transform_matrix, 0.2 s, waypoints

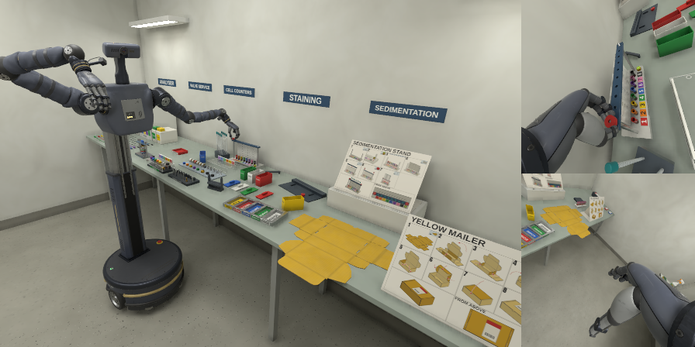R 425 -330 600, 0 0 -100, 100 0 0, 96, tips 15 -12 123, 21 106 124, 4 106 125, -13 107 122, -28 104 102. L 155 830 200, 0 0 -100, -94 -35 0, 16, tips 18 -31 124, 24 -63 125, 5 -61 124, -10 -42 56, -22 -42 51. Base. Camera 1649 -938 777, -53 77 -36, 82 57 2
right matrix: 0.000 1.000 0.000 0.425 1.000 0.000 0.000 -0.330 0.000 0.000 -1.000 0.600; gripper: 0.096; thumb: 0.015 -0.012 0.123; index: 0.021 0.106 0.124; middle: 0.004 0.106 0.125; ring: -0.013 0.107 0.122; little: -0.028 0.104 0.102
left matrix: 0.350 -0.937 0.001 0.155 -0.937 -0.350 -0.002 0.830 0.002 0.000 -1.000 0.200; gripper: 0.016; thumb: 0.018 -0.031 0.124; index: 0.024 -0.063 0.125; middle: 0.005 -0.061 0.124; ring: -0.010 -0.042 0.056; little: -0.022 -0.042 0.051
base: 0.000 0.000 0.000

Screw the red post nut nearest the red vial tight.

right matrix: 0.000 1.000 0.000 0.425 1.000 0.000 0.000 -0.331 0.000 0.000 -1.000 0.600
left matrix: 0.350 -0.937 0.000 0.156 -0.937 -0.350 0.000 0.829 0.000 0.000 -1.000 0.200; gripper: 0.001; thumb: 0.014 -0.052 0.117; index: 0.022 -0.052 0.122; middle: 0.006 -0.054 0.122; little: -0.021 -0.042 0.051
